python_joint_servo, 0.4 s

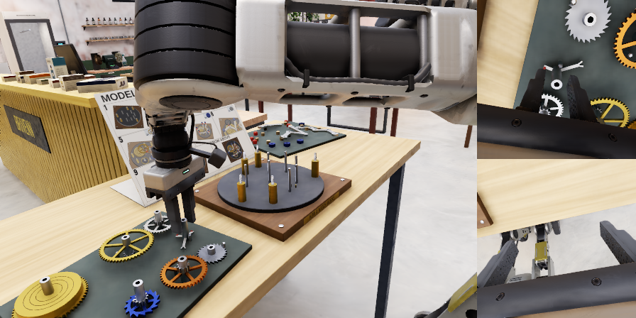R joints 122 69 -105 123 -72 97 -126, 345 -274 211, 0 0 -100, 0 -100 0, 110. L joints 106 53 -124 89 -80 69 -135, 478 329 49, 0 0 -100, -25 97 0, 30. Torso joints 424. Base. Camera 33 614 363, 66 -66 -36, -72 -68 -7
right.servo_j([2.126, 1.198, -1.828, 2.141, -1.262, 1.684, -2.206])
right.gripper.move(0.110)
left.servo_j([1.843, 0.930, -2.169, 1.555, -1.392, 1.204, -2.349])
left.gripper.move(0.030)
torso.move(0.424)
base.move(0.000, 0.000, 0.000)

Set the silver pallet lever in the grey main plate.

left.servo_j([1.840, 0.934, -2.166, 1.552, -1.386, 1.201, -2.357])
left.gripper.move(0.000)
